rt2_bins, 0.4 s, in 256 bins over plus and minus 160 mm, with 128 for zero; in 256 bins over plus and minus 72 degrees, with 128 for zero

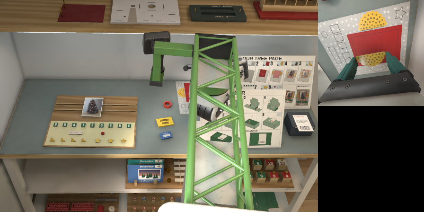R 930 -9 855, -1 0 -100, 99 15 0, 82. Base. Camera -672 112 2225, 72 5 -69, 10 -99 3

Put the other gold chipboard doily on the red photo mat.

0 148 85 117 128 128 128 43 128 128 128
